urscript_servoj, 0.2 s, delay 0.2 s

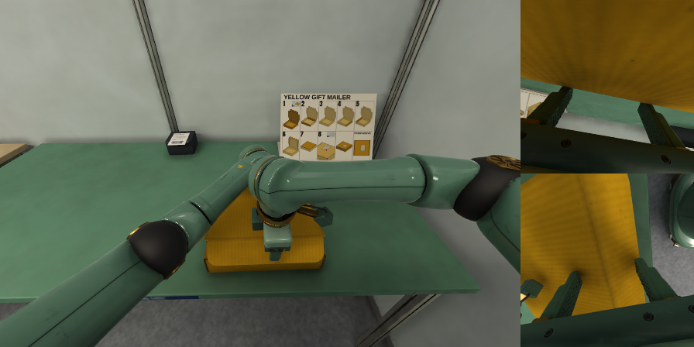R joints 96 19 -91 111 109 -109 35, 450 -29 129, 21 0 -98, -98 -4 -21, 73. L joints 71 -10 -44 42 31 -78 -116, 729 14 71, 62 2 -79, -3 100 0, 88. Torso joints 279. Base. Head 0 38. Camera 177 0 528, 79 0 -61, 0 -100 0
servoj([1.6782, 0.3371, -1.5857, 1.9365, 1.9001, -1.9079, 0.6088]) # right
rq_move(87) # right
servoj([1.2413, -0.1753, -0.7754, 0.7249, 0.5456, -1.3610, -2.0190]) # left
rq_move(50) # left
set_torso([0.279])
set_base([0.000, 0.000, 0.0000])
set_head([0.0000, 0.6583])

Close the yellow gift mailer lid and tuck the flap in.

servoj([1.6774, 0.3362, -1.5823, 1.9236, 1.8966, -1.9075, 0.5958]) # right
servoj([1.2415, -0.1773, -0.7772, 0.7165, 0.5463, -1.3598, -2.0228]) # left
set_base([0.000, 0.000, 0.0003])
